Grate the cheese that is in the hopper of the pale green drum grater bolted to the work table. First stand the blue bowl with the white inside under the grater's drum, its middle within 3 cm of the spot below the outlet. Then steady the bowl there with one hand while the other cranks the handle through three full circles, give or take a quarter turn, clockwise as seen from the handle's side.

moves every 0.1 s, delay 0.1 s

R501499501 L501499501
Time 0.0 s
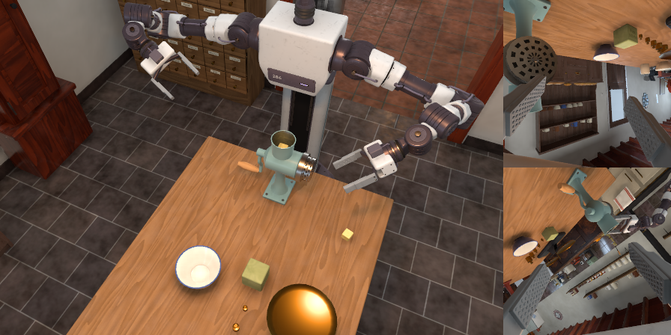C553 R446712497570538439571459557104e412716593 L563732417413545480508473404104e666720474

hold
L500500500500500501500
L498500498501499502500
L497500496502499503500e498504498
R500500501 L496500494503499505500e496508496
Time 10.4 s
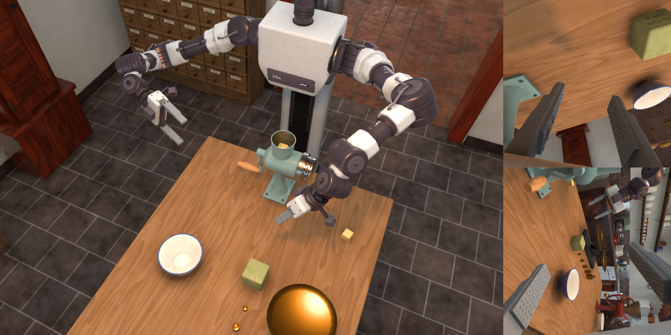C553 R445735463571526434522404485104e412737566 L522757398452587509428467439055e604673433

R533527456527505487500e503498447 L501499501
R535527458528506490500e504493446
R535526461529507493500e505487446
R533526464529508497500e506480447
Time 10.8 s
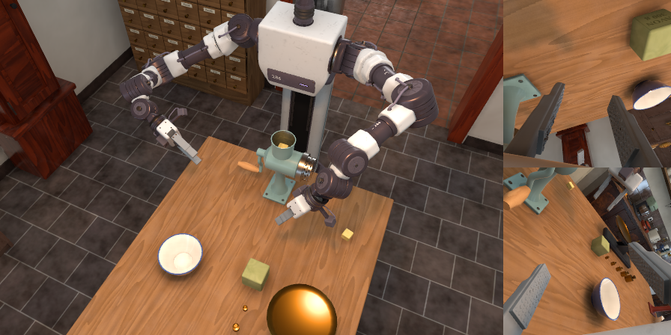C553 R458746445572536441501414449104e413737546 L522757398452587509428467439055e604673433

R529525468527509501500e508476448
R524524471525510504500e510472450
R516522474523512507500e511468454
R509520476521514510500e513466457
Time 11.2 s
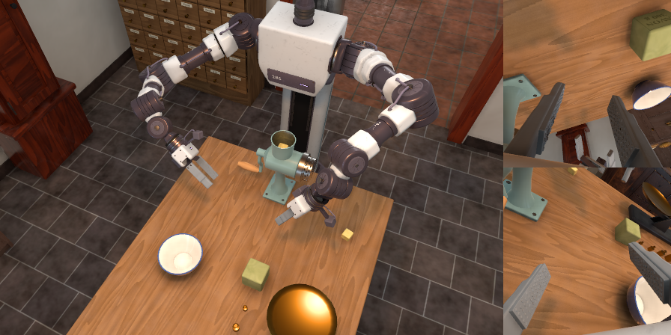C553 R470757431567556451492440421104e416728526 L523757398452587509428467439055e604673433

R501517479519515512500e515465460
R494513482515516512500e514464465
R487509483512517513500e514463471
R481505485509517514500e514464475
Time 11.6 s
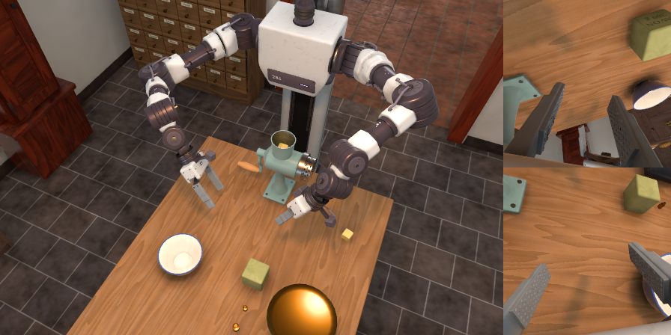C553 R471765422548577458482461410104e421714511 L523757398452587509428467439055e604673433

R478500487507516514500e515469477
R476497488505515513500e515472481
R477494489503514512500e515472484
R478493491502512510500e514477486
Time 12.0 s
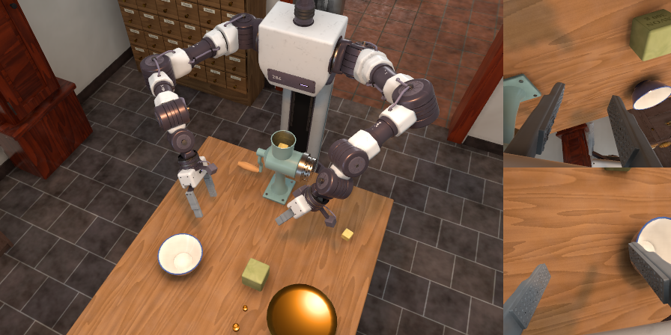C553 R462766415523588458468466411104e426701503 L523757398452587509428467439055e604673433

R480492494501510509500e511483490
R483491495500508507500e509486492
R488495498499506505500e506491495
R493496499499504503500
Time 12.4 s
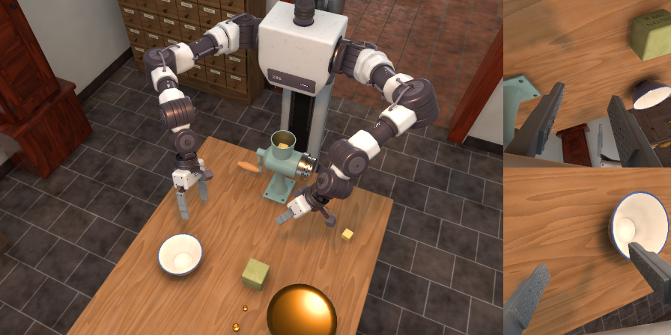C553 R454763412506590458460463416104e430693499 L523757398452587509428467439055e604673433

hold
R500498501
hold
hold
hold
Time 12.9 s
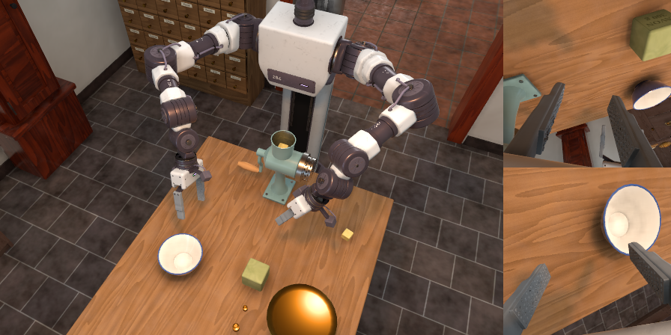C553 R452762411502590457458462418104e431691499 L523757398452587509428467439055e604673433

hold
hold
R500499502
hold
hold
R501499502
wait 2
R499503491501500500481
R498507479503500500460
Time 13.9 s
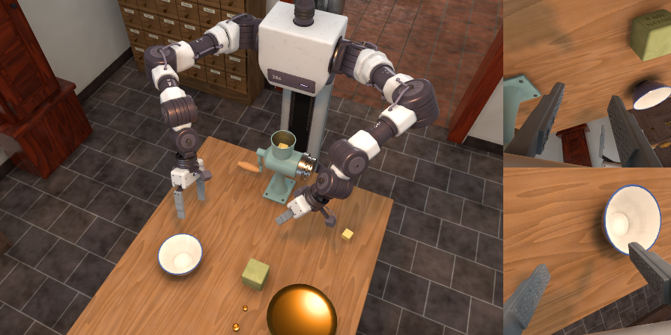C553 R453762411502590457458462418104e431691499 L523757398452587509428467439055e604673433

R499512470504501500460
R499515468504501500460
R500517474502501500464
R500519482
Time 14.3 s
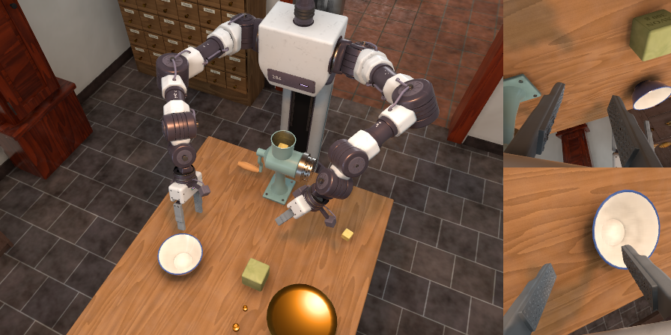C553 R452767401502592462457466416082e443693488 L523757398452587509428467439055e604673433

R499522488
R499524490
R500523492
R501520494
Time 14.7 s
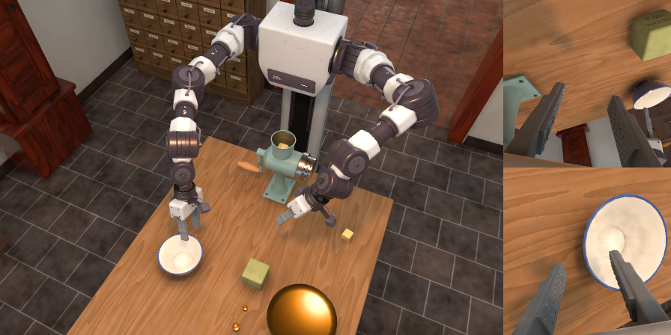C553 R452775394502593462457467416055e453699481 L523757398452587509428467439055e604673433

R500511497500500501500
hold
hold
hold
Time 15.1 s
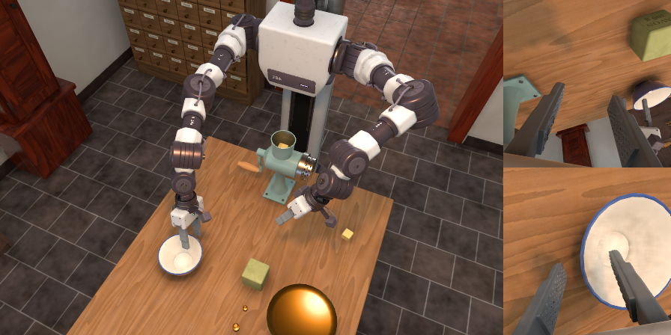C553 R452781391502593463457467416055e460703478 L523757398452587509428467439055e604673433

hold
hold
R501500504
R501500506
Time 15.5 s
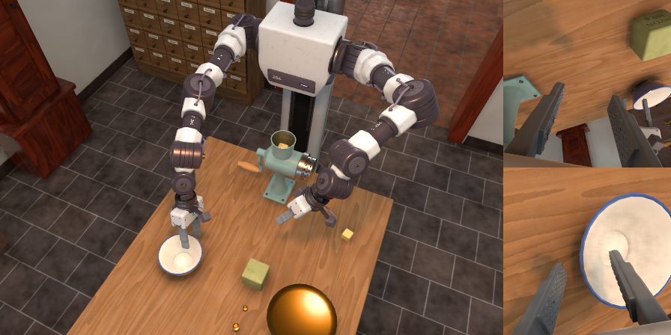C553 R452781391502593462457467416055e459703478 L523757398452587509428467439055e604673433

hold
hold
hold
hold
R501499503500500500460
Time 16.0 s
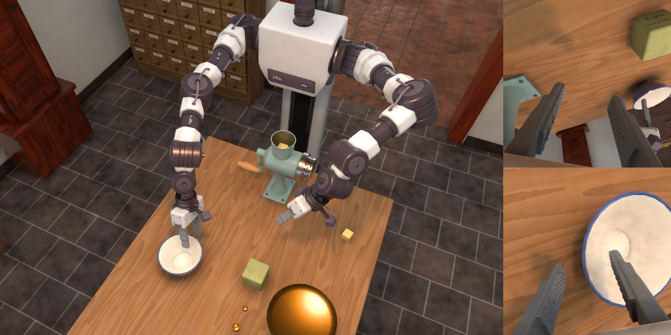C553 R452781392502593462457467416055e458703479 L523757398452587509428467439055e604673433

R500499504500500500460
R500499504500500500460
R500499504500500500460
R501499503500500499463
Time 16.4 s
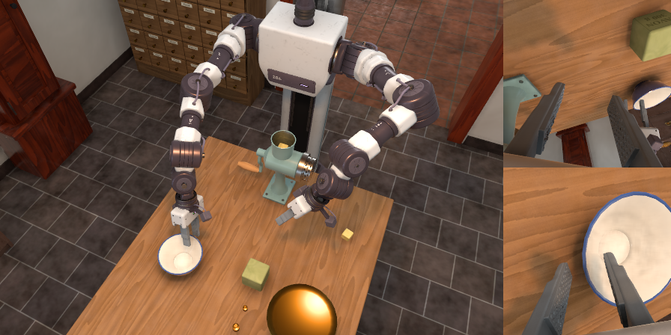C553 R452781392502593463457467416037e458703479 L523757398452587509428467439055e604673433

hold
R500500503
R500500504
hold
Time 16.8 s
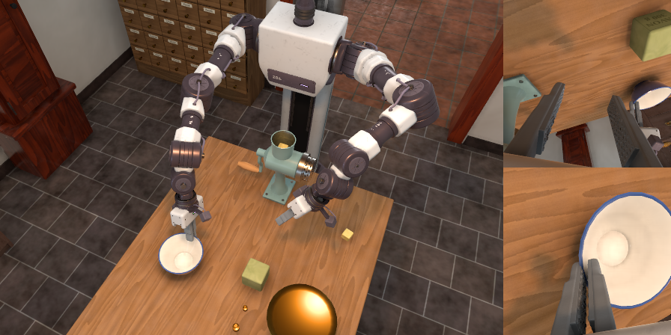C553 R452781392502593463457467416004e458703479 L523757398452587509428467439055e604673433

hold
R500498503
R500492504
R500483504
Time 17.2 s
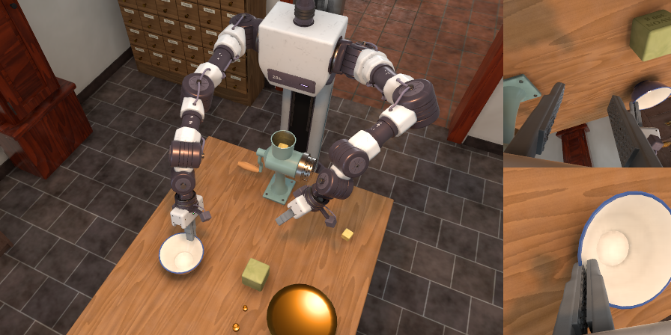C553 R452781392503593463457468416003e458703479 L523757398452587509428467439055e604673433

R500474503
R501471503
R501479503
hold
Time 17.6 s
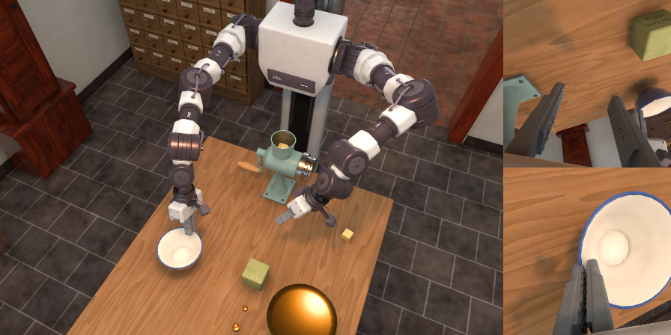C553 R452772392502593463457468416003e458698479 L523757398452587509428467439055e604673433

hold
R499499502499500501500
hold
hold
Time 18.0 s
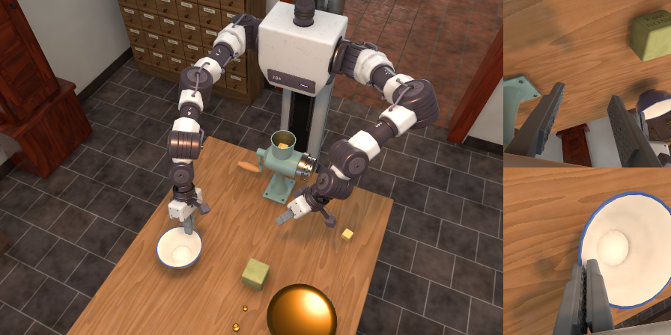C553 R452771392502593463457467416003e458697479 L523757398452587509428467439055e604673433

R511499509499497500500
R523500515499493500500
R534501522500489500500
R541501526500487499500e482500510
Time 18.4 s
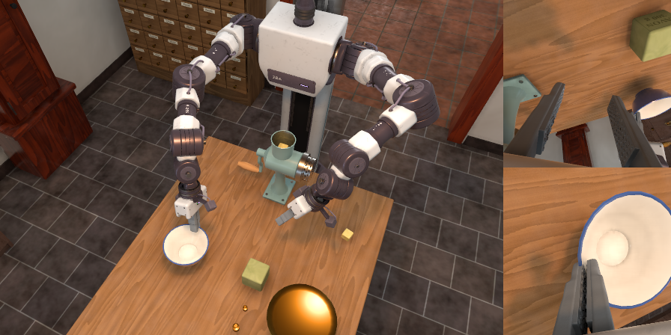C553 R458772395504593463462467414003e453696482 L523757398452587509428467439055e604673433

R545502528500486499500e485500509
R545503528500486499500
R540504525501487499500
R535505521501489499500
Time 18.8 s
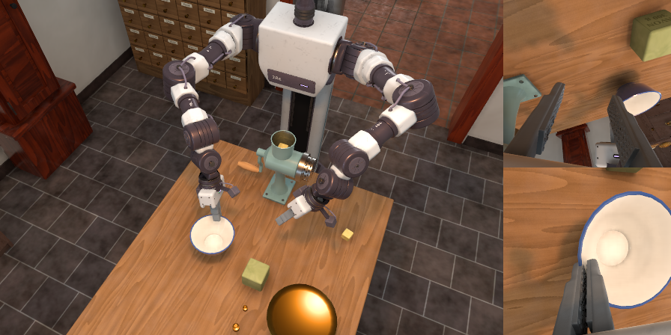C553 R475773405511593465479468408003e445696486 L523757398452587509428467439055e604673433

R525508515500493500500
R517512511500496500500
R511513508
R507513506
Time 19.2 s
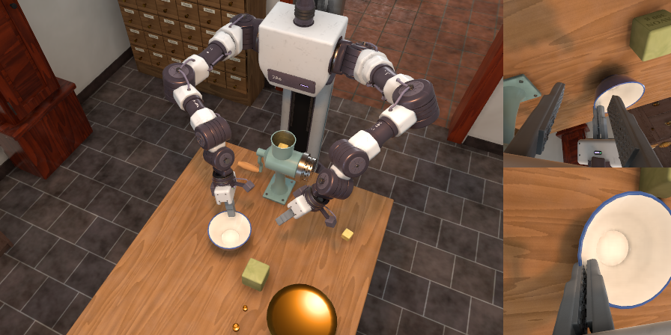C553 R485778411514593467488469406003e445699486 L523757398452587509428467439055e604673433

R504507504
hold
hold
R499498501
hold
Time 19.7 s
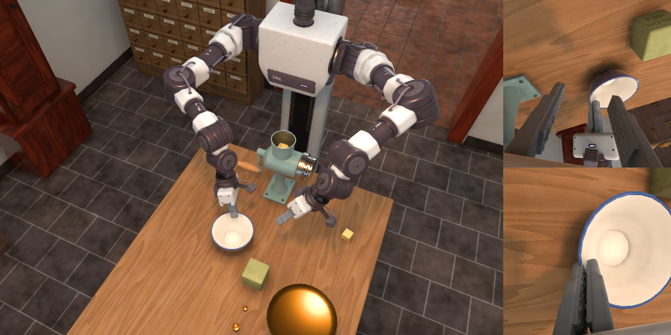C553 R486781412515593467488469406003e445701486 L523757398452587509428467439055e604673433

R500499501499499500529
hold
R500499502500500500500
hold
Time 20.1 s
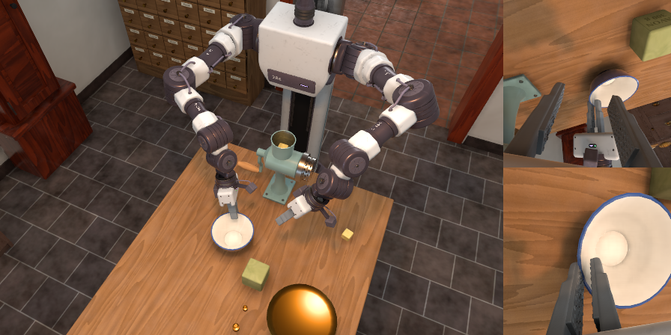C553 R486780411515593467488469406015e445701486 L523757398452587509428467439055e604673433

hold
hold
hold
hold
R498493504
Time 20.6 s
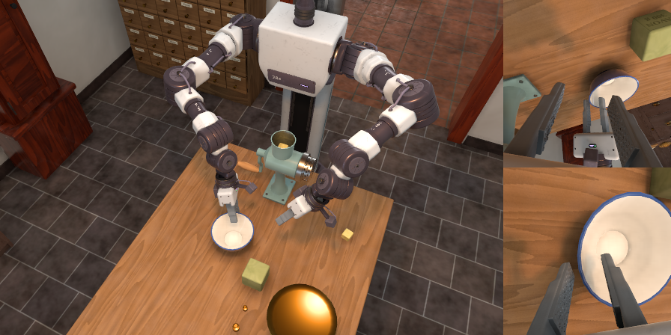C553 R486781412515593467488469406035e445701486 L523757398452587509428467439055e604673433

R496482507
R496468512500501499503
R498458518502502497500
R501452523505503496504e495464508 L494501504
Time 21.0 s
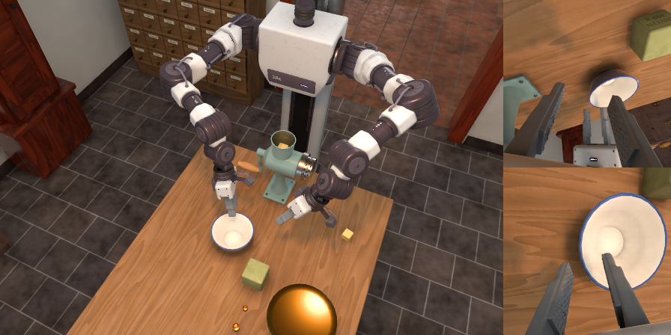C553 R485772414515593467487469406038e443698488 L523757398452587509428467439055e604673433

R504451526508505495500e499454509 L485506508499500500500
R504455531510506494505e498456512 L473512513
R499463538511507492500e492466517 L463516518
R493476546512508492505e483477523 L459517519
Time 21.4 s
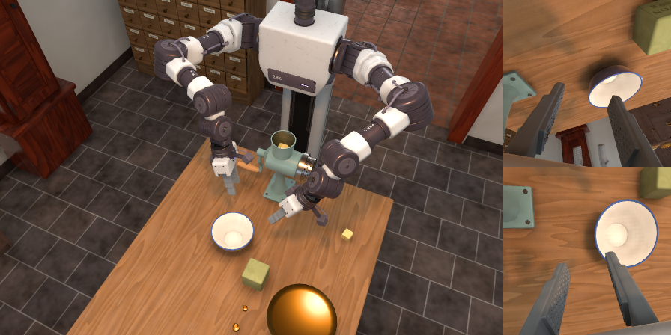C553 R486754425520595476478480404046e440682492 L516760401452587509428466439055e600674432

R487491552512508492500e475494526 L462518517499501499500
R490507553511507492505e472509525 L470518513
R498520552511507492500e474519521 L476521510
R509527546511507492504 L482522507
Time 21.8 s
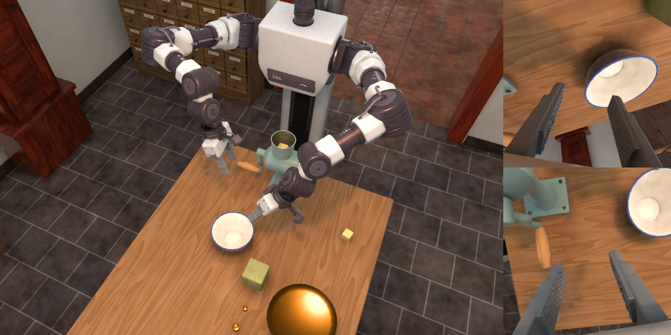C553 R482752445528595487467497406055e430678503 L501768407453588509427467440055e588679430

R520531537511506493500 L485523504
R525530529510505494500 L488523503
R523526522508504495500 L489521503
R515516514505503497500 L492514502
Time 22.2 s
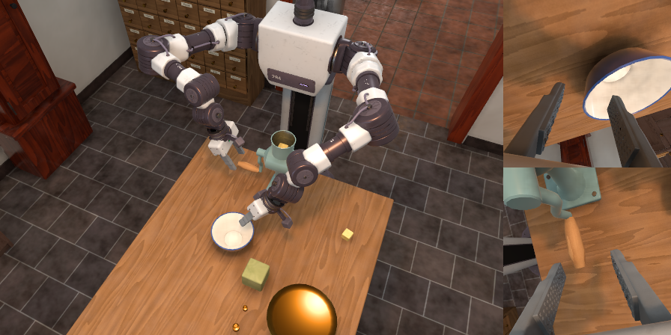C553 R489764458536593498460513410058e425687506 L495778408453588509427467440055e581685429

R508507508502502498500 L496506502
R503501503500501499503
hold
hold
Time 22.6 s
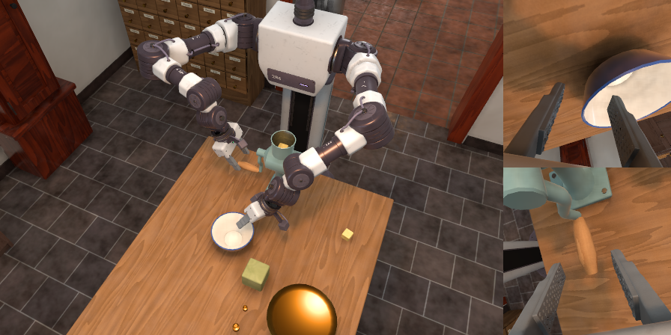C553 R492767461538592499458517411061e424692506 L493781409453588509427467440055e579688428

hold
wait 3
R501499499
hold
R501499499
